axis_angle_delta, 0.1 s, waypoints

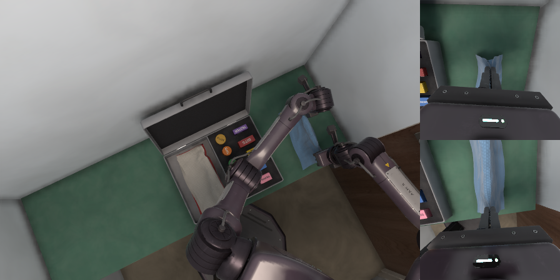R 507 -7 914, 11 14 -98, 76 -65 0, 2. L 629 139 914, 11 13 -99, 76 -64 0, 2. Base. Camera 168 279 2110, 16 8 -98, 47 -88 0

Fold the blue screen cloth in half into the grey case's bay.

right position: -0.1 0.1 1.8; rotation: -0.76 0.29 0.57 0.3; gripper: 0.2
left position: -0.2 0.2 1.8; rotation: 0.11 0.04 -0.99 1.0; gripper: 0.3
base: 0.0 0.0 0.0
